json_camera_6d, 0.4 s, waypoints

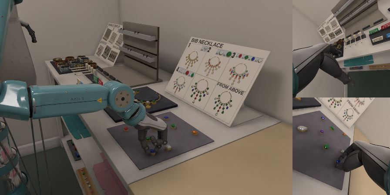R 18 154 672, 0 92 39, 92 -15 36, 3, tips 15 34 125, 16 60 126, 6 44 73. L -602 -273 1109, 0 92 39, -51 33 -80, 96, tips 15 12 123, 21 -106 124, 4 -106 125. Base. Camera 418, 0 -92 -39
{"right": {"position": [0.018, 0.154, 0.672], "rotation": [-0.387, -0.362, 0.848, 0.922, -0.148, 0.358], "gripper": 0.003, "thumb": [0.015, 0.034, 0.125], "index": [0.016, 0.060, 0.126], "middle": [0.006, 0.044, 0.073]}, "left": {"position": [-0.602, -0.273, 1.109], "rotation": [0.863, 0.198, -0.465, -0.506, 0.333, -0.796], "gripper": 0.096, "thumb": [0.015, 0.012, 0.123], "index": [0.021, -0.106, 0.124], "middle": [0.004, -0.106, 0.125]}, "base": [0.000, 0.000, 0.000]}

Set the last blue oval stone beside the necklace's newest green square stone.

{"right": {"position": [0.017, 0.141, 0.670], "rotation": [-0.387, -0.362, 0.848, 0.922, -0.148, 0.358], "gripper": 0.000, "thumb": [0.016, 0.040, 0.123], "index": [0.017, 0.054, 0.124], "middle": [0.006, 0.044, 0.069]}, "left": {"position": [-0.602, -0.273, 1.109], "rotation": [0.863, 0.198, -0.465, -0.506, 0.333, -0.796], "gripper": 0.096, "thumb": [0.015, 0.012, 0.123], "index": [0.021, -0.106, 0.124], "middle": [0.004, -0.106, 0.125]}, "base": [0.000, 0.000, 0.000]}
